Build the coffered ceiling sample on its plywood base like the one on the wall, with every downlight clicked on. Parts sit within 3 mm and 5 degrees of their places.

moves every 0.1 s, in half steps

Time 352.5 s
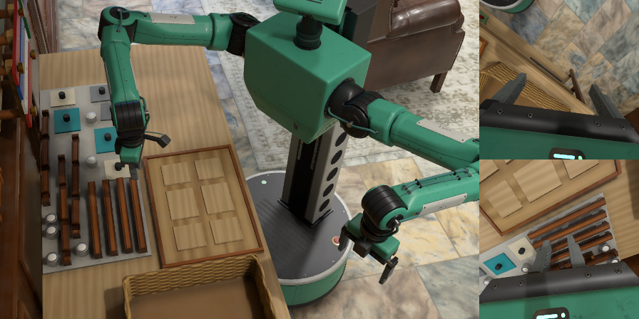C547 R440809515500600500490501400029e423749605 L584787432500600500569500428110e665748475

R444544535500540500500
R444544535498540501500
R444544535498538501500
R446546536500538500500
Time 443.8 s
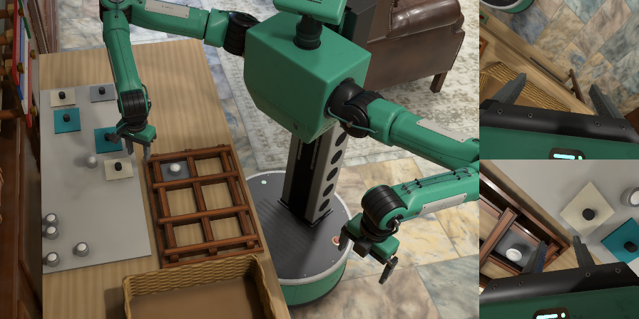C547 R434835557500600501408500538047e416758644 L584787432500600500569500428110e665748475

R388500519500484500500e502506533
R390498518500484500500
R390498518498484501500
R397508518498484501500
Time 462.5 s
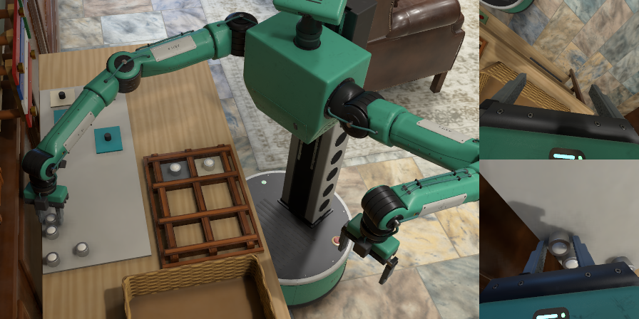C547 R377851503498599487599500487046e427776588 L584787431500600500569500428110e665748475

hold
R501498502500500500460
R501498502500500500460
R501498502498500501464
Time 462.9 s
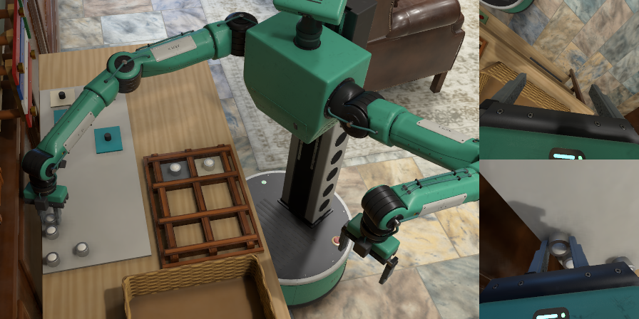C547 R377851503498599487599500487034e427776588 L584787432500600500569500428110e665748475

R501498504
R501496504
R501482504
R501464504
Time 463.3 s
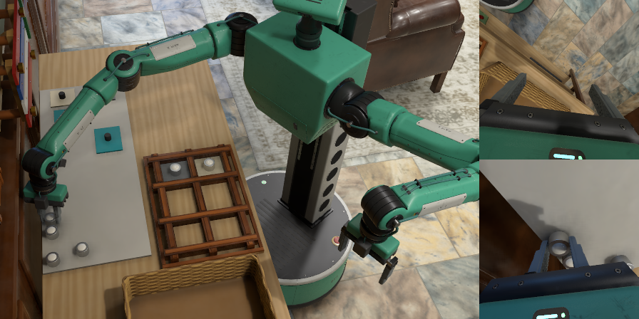C547 R377849503498599486599500487034e427775589 L584787431500600500569500428110e665748475

R502450514500496500500
R505446530500492500500
R508454558499486498500
R511468587499478498500
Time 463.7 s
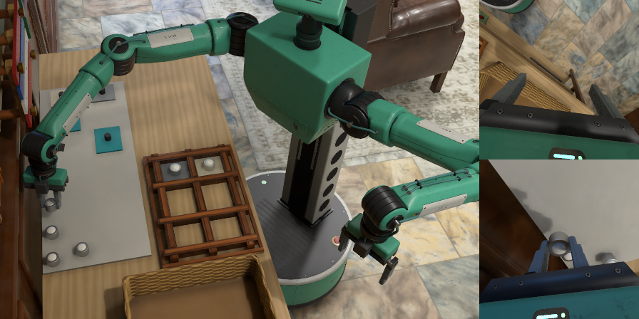C547 R378839511499599486600500494034e422768598 L584787431500600500569500428110e665748475

R511482608499472498500
R514490615500470500500
R514496617502470499500e481480613
R515498619502470499500
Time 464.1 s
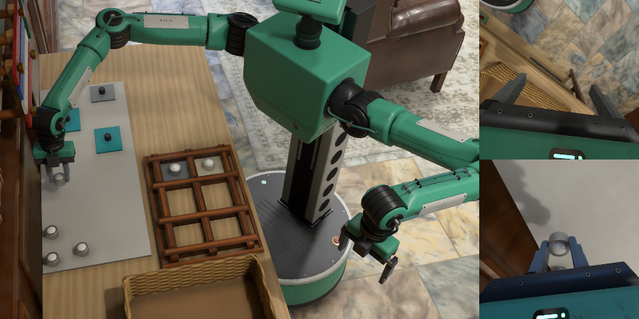C547 R381837534502599486599501515034e416762623 L584787432500600500569500428110e665748475

R515496619501470497500
R513498620499470498500
R513498620499470498500
R515498619500470500500
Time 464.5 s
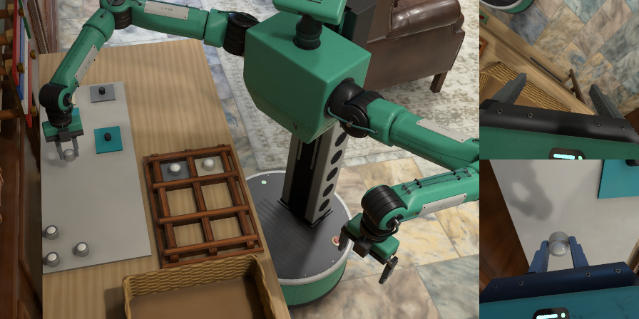C547 R383837559505599486593500536034e415762647 L584787432500600500569500428110e665748475

R514496617502470499500
R514496617502470499500
R514496617502470499500
R514496615500470500500
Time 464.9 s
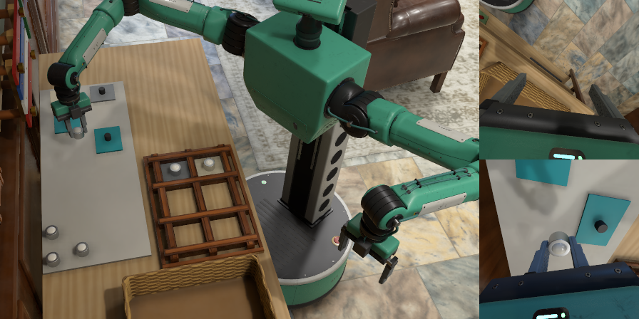C547 R386836583508599488583500556034e420764670 L584787432500600500569500428110e665748475

R514496615500470500500e537514589
R514496617500470500500e543514589
R514496617502470499500e546520584
R514496617501470497500e551522580
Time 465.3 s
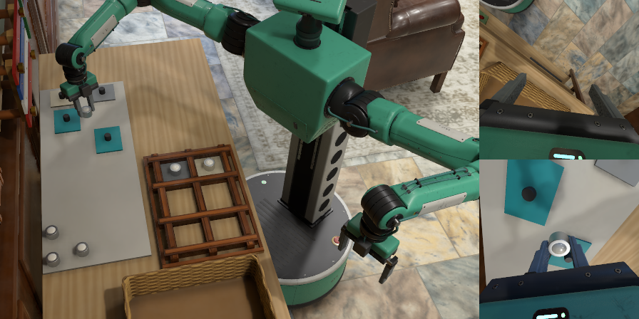C547 R388836607510599490569500573034e429768690 L584787432500600500569500428110e665748475

R514496615502470499500
R514496615500470500500
R514498615500470500500
R514500615500470500500
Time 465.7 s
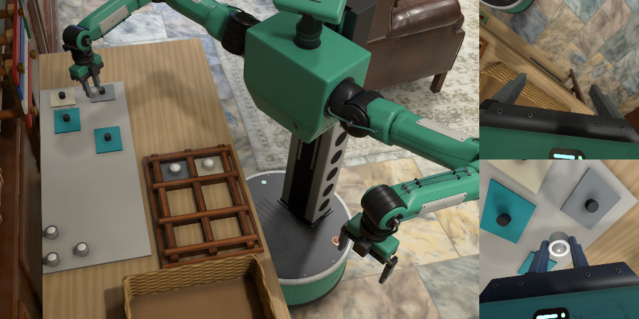C547 R391835631512599492551500586034e441774706 L584787432500600500569500428110e665748475

R514510605502472499500
R511520589502478499500
R506530559502486499500
R505532530500492500500
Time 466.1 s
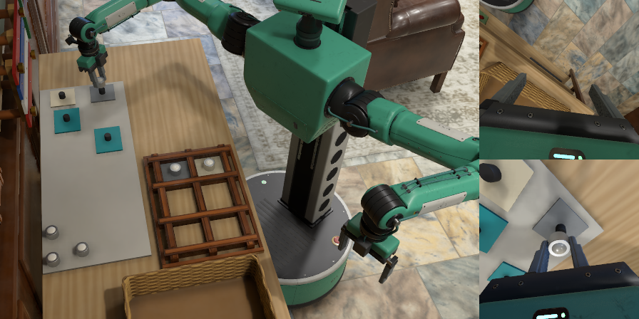C547 R392840647514599495539500592034e451778715 L584787432500600500569500428110e665748475

R503520510
R501506504
hold
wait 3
R502498499
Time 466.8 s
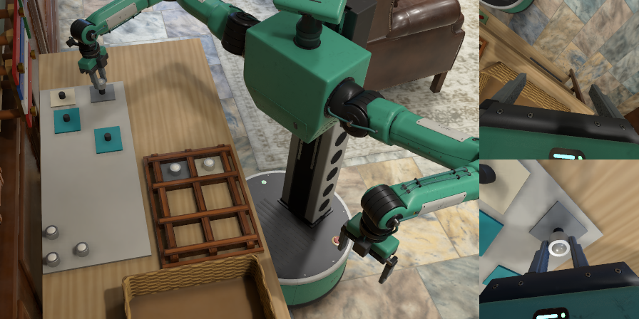C547 R392842648514599495538500592034e452778715 L584787432500600500569500428110e665748475

R504496499
hold
R502498499
hold
hold
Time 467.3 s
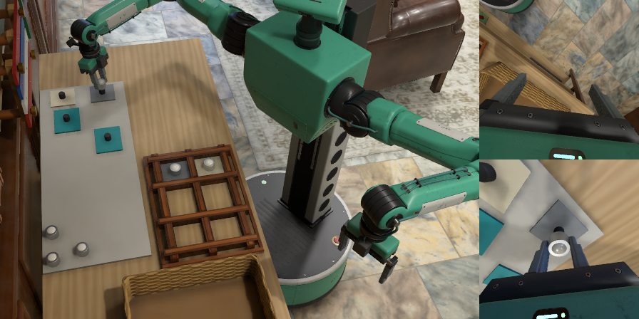C547 R393842648514599495538500592034e451778715 L584787432500600500569500428110e665748475

R501508502
R501516502
R501518502
R503516501
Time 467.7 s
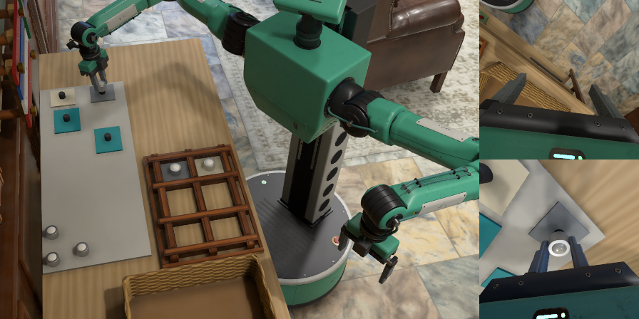C547 R393845648514599495538500592034e451778715 L584787432500600500569500428110e665748475

R503516501
R502518499
R500526500
R501532502
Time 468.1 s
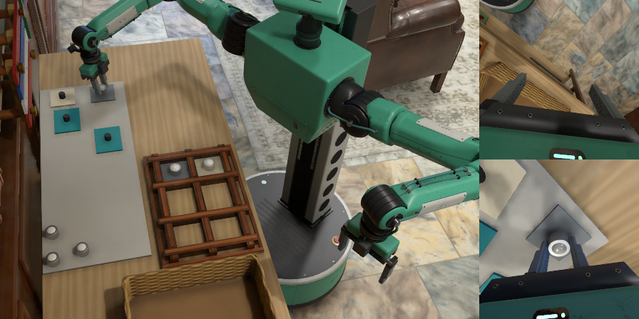C547 R393849648514599495538500592034e450778714 L584787432500600500569500428110e665748475

R501530502
R501536502
hold
R501534502
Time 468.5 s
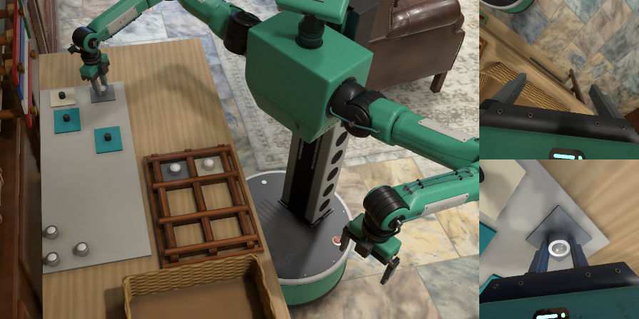C547 R393849647513599495538500592034e450777714 L585787432499600500569501428110e665748475

R501516504
R501496504e508508504
R501474504e508510506
R501456502
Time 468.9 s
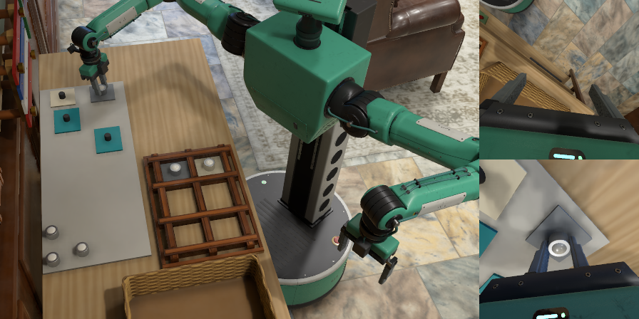C547 R392848647514599495538500592034e451779715 L584787432500600500569500428110e665748475

R504452501
R504462501
R503478501
hold
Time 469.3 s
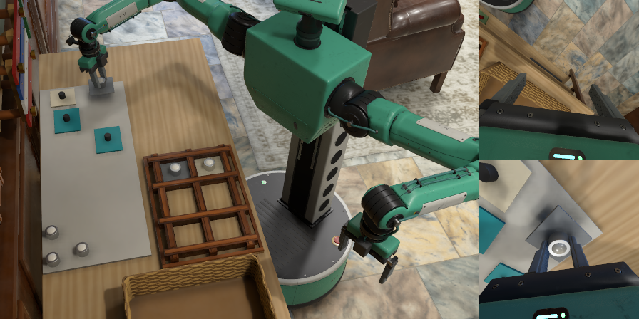C547 R393840648514599495538500592034e452779715 L584787432500600500569500428110e665748475

hold
hold
R506484492
R515472481
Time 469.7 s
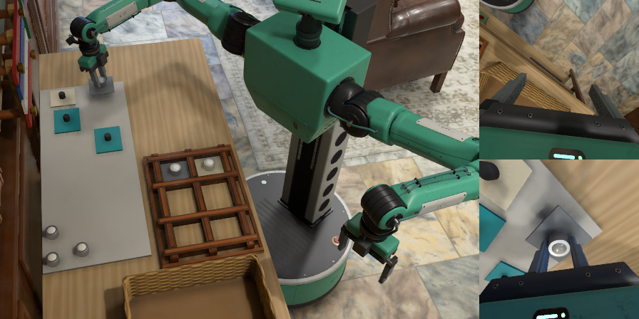C547 R393838647514599494538500592034e452779715 L584787432500600500569500428110e665748475

R535470457
R552476433498500501500
R564486417
R570494409498500501500
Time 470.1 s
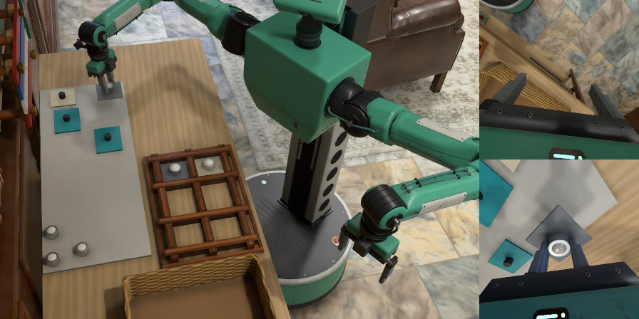C547 R404835632513599494538501592034e449777714 L584787432500600500569500428110e665748475

R571498408
R573498405498500501500
R571498406496500501500
R571498406
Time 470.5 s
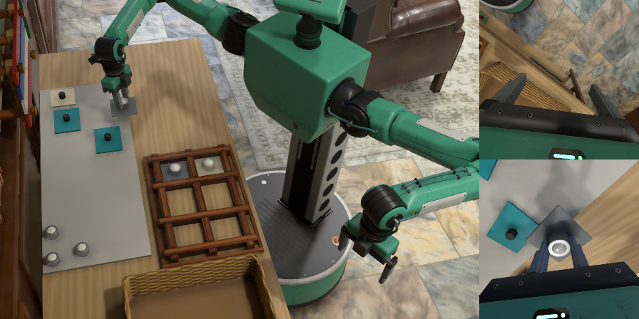C547 R419835612512599493538502592034e442774706 L584787432500600500569500428110e665748475

R571498408e447472439 Le497498499
R571498408e443464428
R569496407496500501500
R571498406
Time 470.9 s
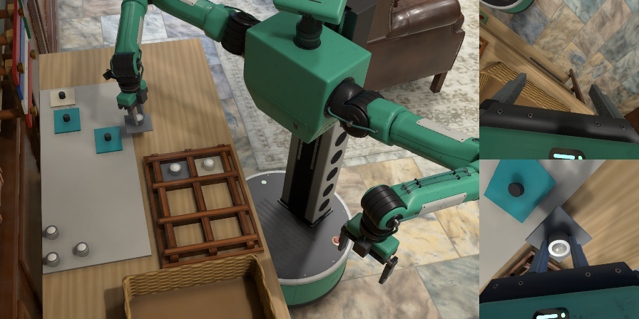C547 R434834593511599492538503592034e431768692 L584787432500600500569500428110e665748475

R571498406
R571498406498500501500
R571498408e455468384
R571498408496500501500e463470377
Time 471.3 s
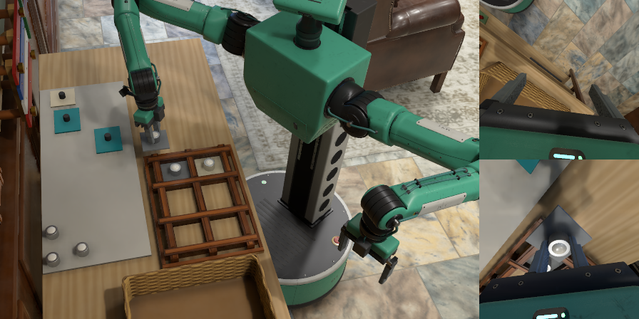C547 R449835573511599491538504592034e420762669 L584787432500600500569500428110e665748475

R569498407e469476376
R569498407e477482369
R569498407498500501500e485484368
R571498406496500501500e495486367
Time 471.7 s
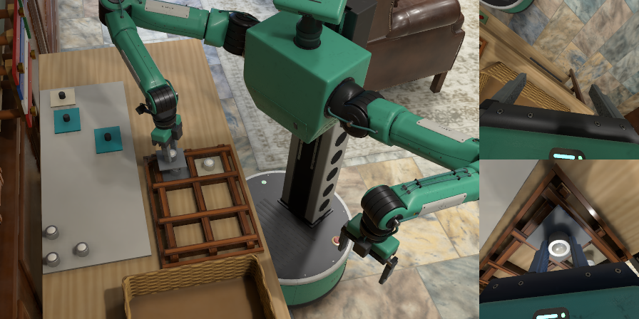C547 R464835554510599490538505592034e416757642 L584787432500600500569500428110e665748475

R570498409e505490370
R570498409e514492372
R570498409498500501500e521498374
R569496407496500501500e530496377
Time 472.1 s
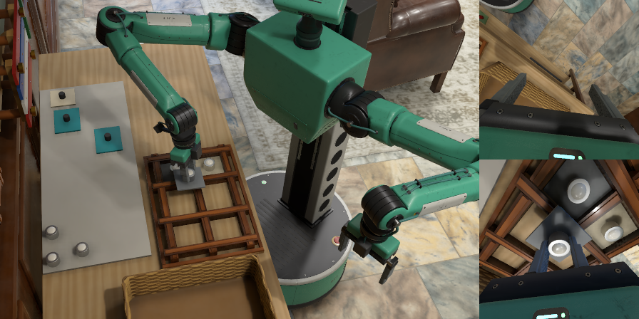C547 R479834534509599489538507592034e419755614 L584787431500600500569500428110e665748475

R570498409
R570498409
R570498409496500501500
R568498409
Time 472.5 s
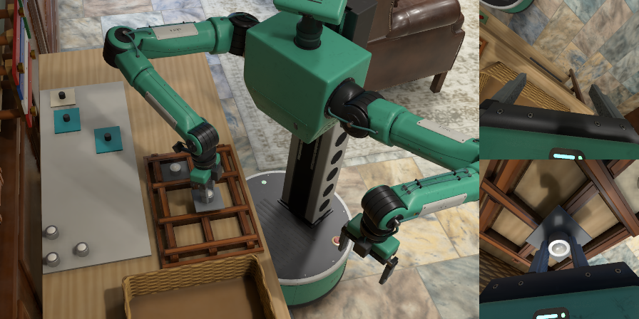C547 R494835514509599488538508592034e428756590 L584787431500600500569500428110e665748475

R565500414
R559504422e555508417
R544510442
R526512464
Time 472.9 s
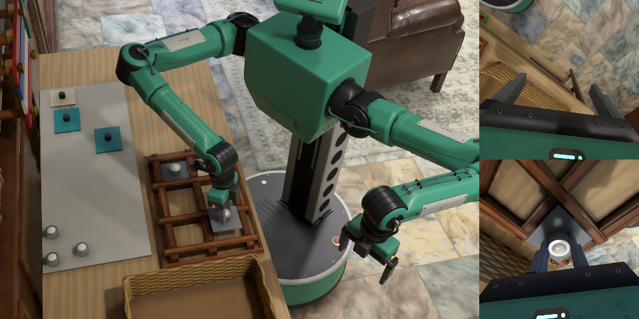C547 R505836499508599487538508592034e439757573 L584787431500600500569500428110e665748475

R510510486
R502502499498500501500
hold
hold
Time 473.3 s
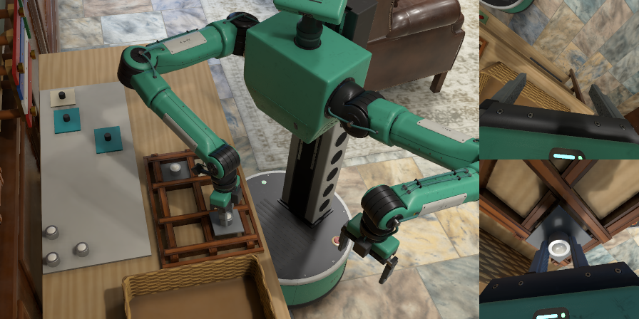C547 R506837498508599487538509592034e440758571 L584787432500600500569500428110e665748475

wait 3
R499498504
hold
R499498504
hold
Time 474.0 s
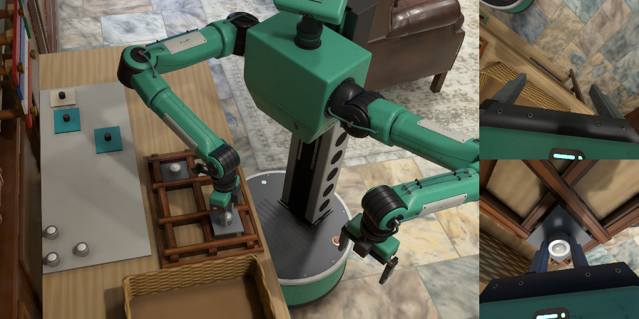C547 R506837498508599487538509592034e440758572 L584787432500600500569500428110e665748475

hold
hold
R501504502
R501510502498500501500
R501514502
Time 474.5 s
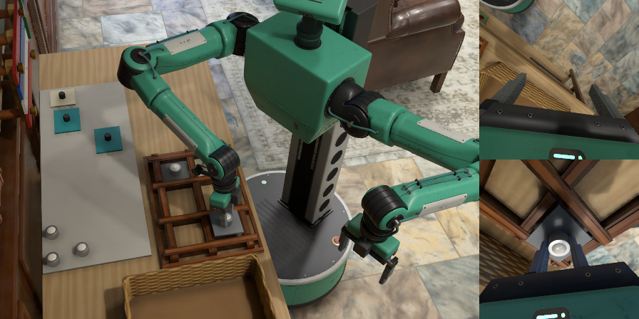C547 R506839498508599486538510592034e440759571 L584787432500600500569500428110e665748475

R501514502
R501510504
R502506506
R502506506503500497500
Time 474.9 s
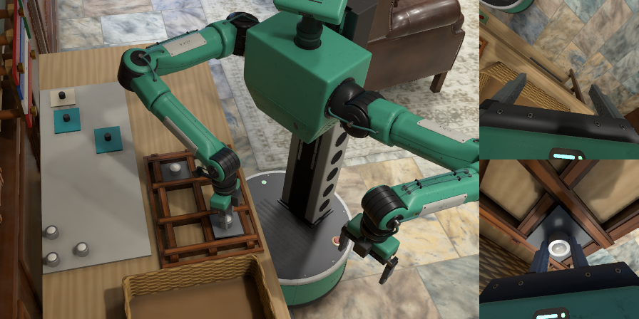C547 R506841499508599486538510592034e440760571 L584787432500600500569500428110e665748475

R501508504506500494500
R498514501510500493500
R498518501512500492500
R500518500
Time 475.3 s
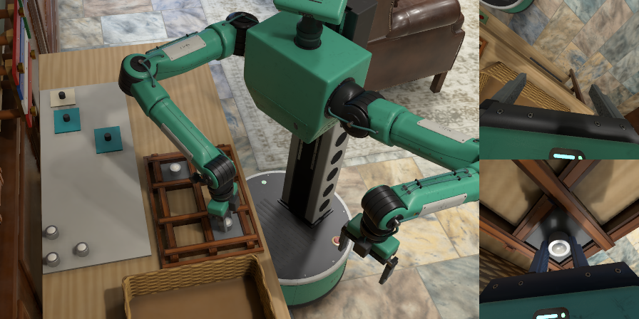C547 R506845498513599494538501592034e440764570 L584787431500600500569500428110e665748475

R500514500
R501510502
R499506503
hold
R499502503
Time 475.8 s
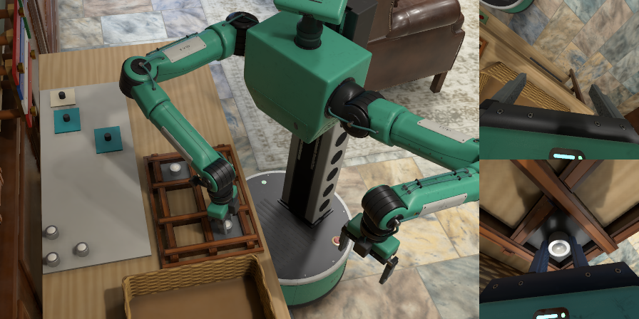C547 R506847498513599494538500592034e441766570 L584787432500600500569500428110e665748475

hold
hold
R499502503500500500512
hold
hold
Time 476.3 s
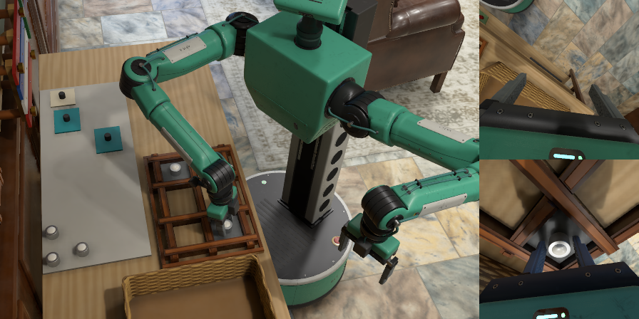C547 R506848498513599495539500592046e441766570 L584787431500600500569500428110e665748475

hold
R501488504
R501474504
R499452504500500500514
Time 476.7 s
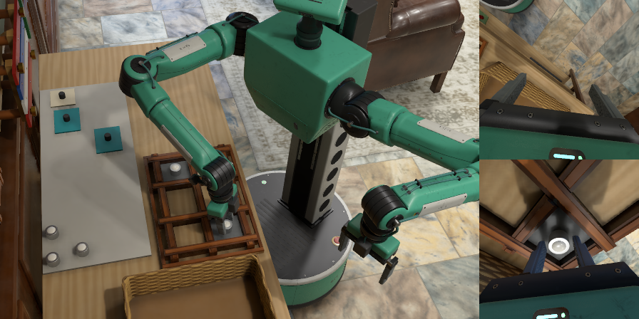C547 R506844498513599494538500592047e441765570 L584787432500600500569500428110e665748475

R496430508
R486420517
R471426534501500502500
R455444556
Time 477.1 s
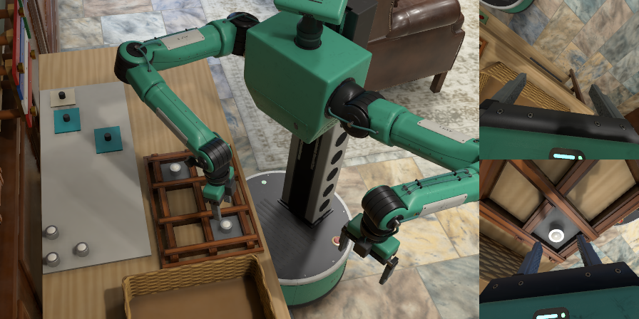C547 R502829503512599495539500592060e437757575 L584787432500600500569500428110e665748475

R441462573501500504500
R432474583
R427482586501500504500
R427486586503500503500e458484593
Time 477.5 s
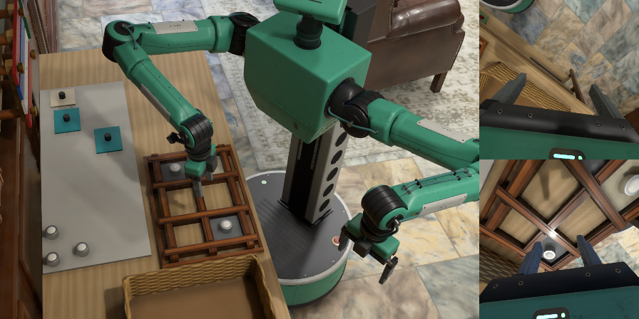C547 R487824520510599495539501592060e427752593 L584787432500600500569500428110e665748475

R427486586503498503500
R428486584503500503500
R429488586504500505500
R427486586
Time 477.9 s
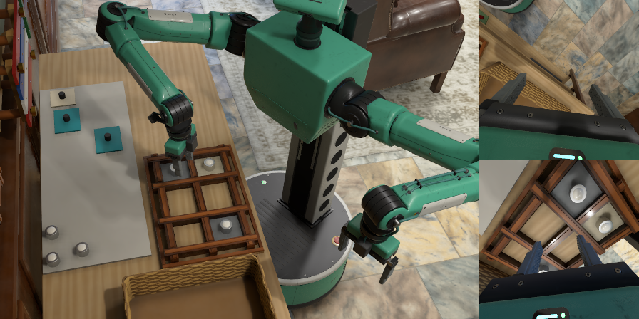C547 R472822537507600497538500592060e420750614 L584787432500600500569500428110e665748475

R427484586501500504500
R427486586501500504500
R429486586502500506500e497498608
R429486586504500505500
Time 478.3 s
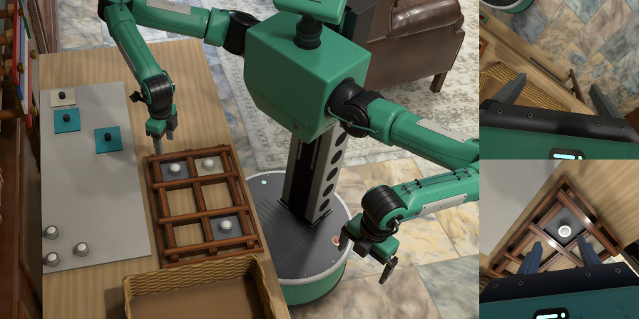C547 R456819554505600497538501592060e417751638 L584787432500600500569500428110e665748475

R429486586
R427486586503500503500
R427486586502500506500
R430486583
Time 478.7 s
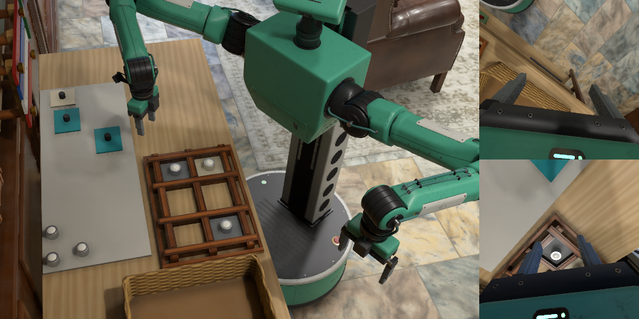C547 R441816572502600498538501592060e419755661 L584787432500600500569500428110e665748475

R434488578501500504500e525516584
R445490566503500503500
R463492548
R477494528
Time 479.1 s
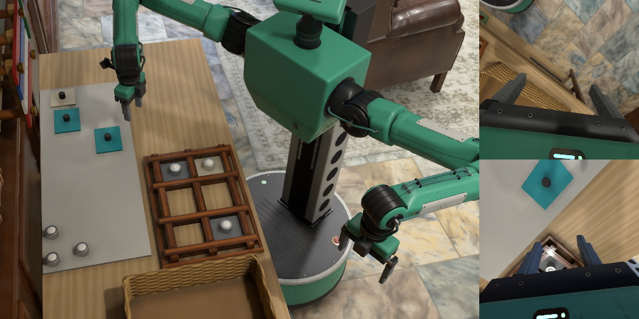C547 R431814584501600500538500593060e423758676 L584787432500600500569500428110e665748475

hold
hold
hold
hold
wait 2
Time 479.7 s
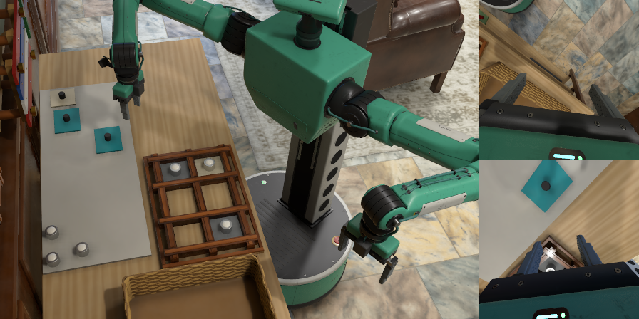C547 R430814584501600500538500593060e424758677 L584787432500600500569500428110e665748475

R503500501
hold
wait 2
B502502505
B508508519
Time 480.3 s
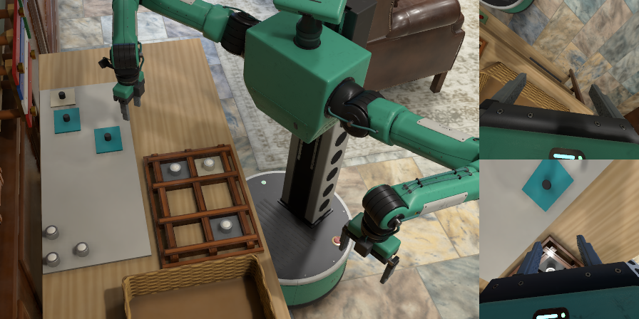C547 R430814583501600500537500593060e423759676 L586786432500600500570500429110e666748475

B515515538
R502498493 B521521552
B523524557
B521522552
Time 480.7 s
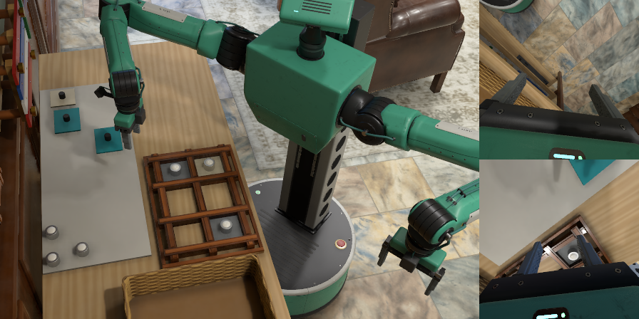C547 R435815549501600500523500597060e415758645 L611787422500600500580500440110e682748478

B515516540
B508508521
hold
hold
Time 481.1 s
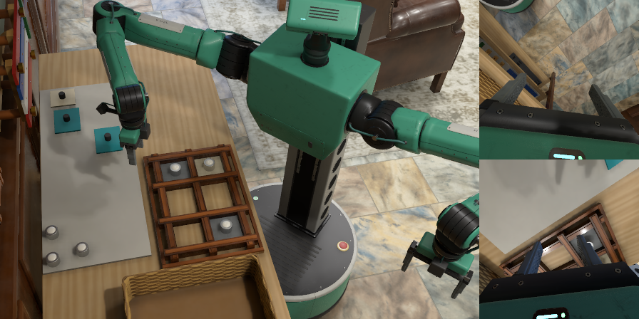C547 R438814538500600500518500598060e413759628 L621786421499600500583500444110e692748481

hold
hold
hold
hold
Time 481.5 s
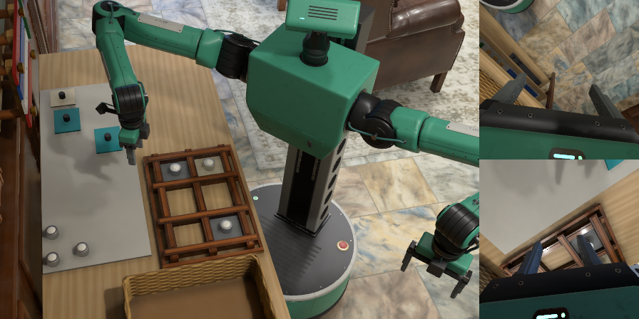C547 R438814538501600500518500598060e413758627 L621787421500600500583500444110e691748481

hold
R493504492500494500486
R486512477500488500500
R476524457500478500500
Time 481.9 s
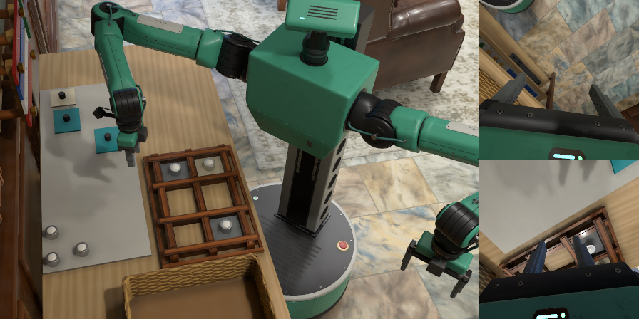C547 R436816534501600500512500599046e412758625 L621787421500600500583500444110e691748481

R465530444500470500500
R460536435500466500500
R459538429498464501500
R456538428498462501500e496502428
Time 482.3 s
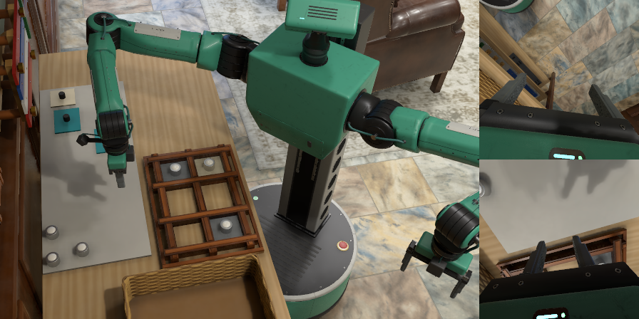C547 R428824520501600501487500599046e411759613 L621787421500600500583500444110e691748480

R455538426498462501500e498504423
R457538425499462503500e500510422
R457536425499460503500e503512424
R455530426498460501500
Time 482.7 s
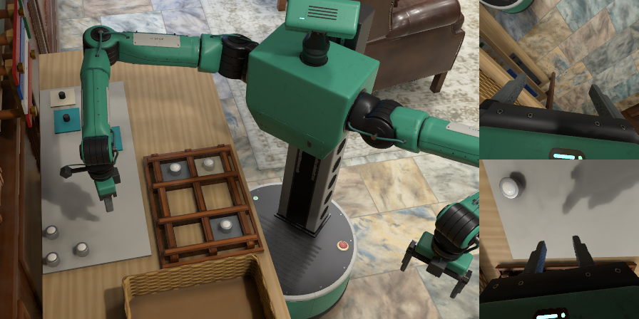C547 R419832504500600501459499591046e411761597 L621787421500600500583500444110e691748481

R455526426498462501500
R456522428498462501500
R456516428498462501500
R459512429498464501500
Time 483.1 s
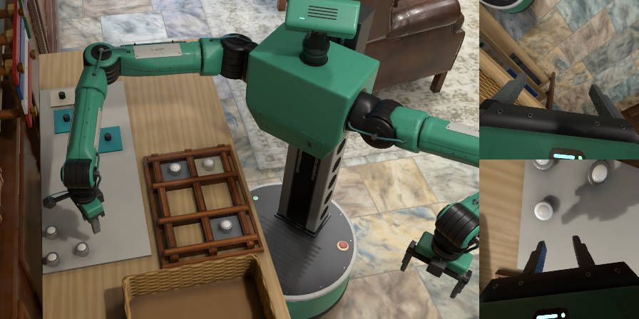C547 R410837488501600501436500577046e413764582 L621787421500600500583500444110e691748481

R462510434499466503500
R470512451499474503500
R480510469498482501500
R489506487
